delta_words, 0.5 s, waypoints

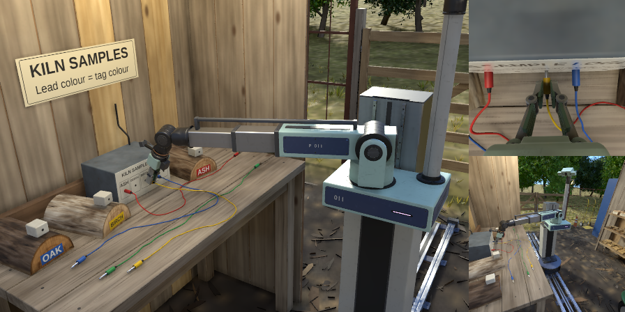R -363 747 1640, -38 89 25, 55 0 84, 13. Base. Camera 1680, -1 37 93, 100 4 0

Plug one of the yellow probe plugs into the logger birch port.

R left 20 down 1 away 13 tipaway 0 close 13 B500500500
